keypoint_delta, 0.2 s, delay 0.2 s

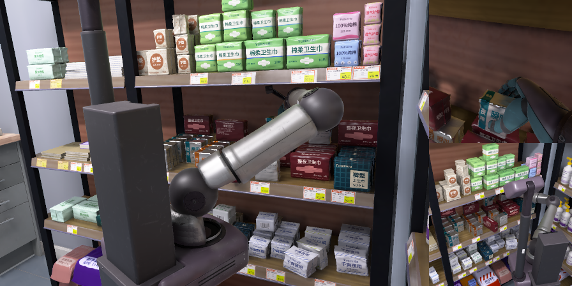R 234 270 1340, -33 78 53, 43 -37 82, 65, tips 15 6 125, 21 86 126, 4 86 126, -13 86 121, -27 88 109. Base. Camera 1330, -2 25 97, 100 7 0

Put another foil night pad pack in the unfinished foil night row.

R500507500502499504498502497t500504500i500498500m500499500r500497500l500497500 B500500500
